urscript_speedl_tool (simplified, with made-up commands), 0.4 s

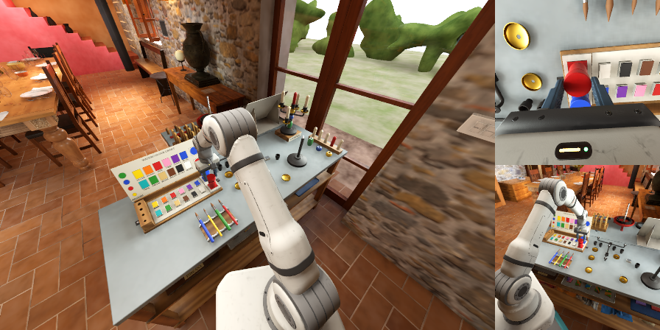R -195 646 598, 1 100 0, -79 1 -62, 47. Base. Camera 745, 0 68 73, 100 0 0

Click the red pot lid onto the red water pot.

speedl(in_tool([0.000, 0.001, 0.029, 0.00, 0.00, 0.00]), a=5)
rq_move(170)
set_base([0.000, 0.000, 0.000])
